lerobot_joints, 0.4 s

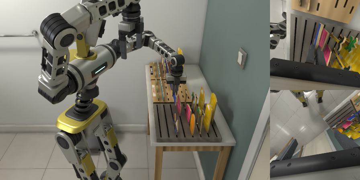R joints 155 11 -102 84 -27 100 -109, 279 1 558, 0 0 -100, 0 100 0, 110. L joints 43 84 -54 116 81 -82 -31, 347 387 157, 0 0 -100, 88 47 0, 6. Torso joints 459. Base. Camera 711 -758 927, -41 74 -54, 88 48 -1
{"right_j1.pos": 154.7, "right_j2.pos": 11.3, "right_j3.pos": -102.3, "right_j4.pos": 83.8, "right_j5.pos": -27.5, "right_j6.pos": 100.2, "right_j7.pos": -108.8, "right_grip.pos": 100, "left_j1.pos": 43.3, "left_j2.pos": 83.7, "left_j3.pos": -53.9, "left_j4.pos": 115.6, "left_j5.pos": 81.3, "left_j6.pos": -82.5, "left_j7.pos": -30.8, "left_grip.pos": 5, "t1.pos": 458.8, "forward.pos": 0.0, "left.pos": 0.0, "turn_left.pos": 0.0}

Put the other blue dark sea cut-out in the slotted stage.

{"right_j1.pos": 154.7, "right_j2.pos": 11.3, "right_j3.pos": -102.3, "right_j4.pos": 83.8, "right_j5.pos": -27.5, "right_j6.pos": 100.2, "right_j7.pos": -108.8, "right_grip.pos": 100, "left_j1.pos": 36.1, "left_j2.pos": 96.1, "left_j3.pos": -59.0, "left_j4.pos": 108.5, "left_j5.pos": 87.4, "left_j6.pos": -66.7, "left_j7.pos": -47.2, "left_grip.pos": 0, "t1.pos": 458.8, "forward.pos": 0.0, "left.pos": 0.0, "turn_left.pos": 0.0}
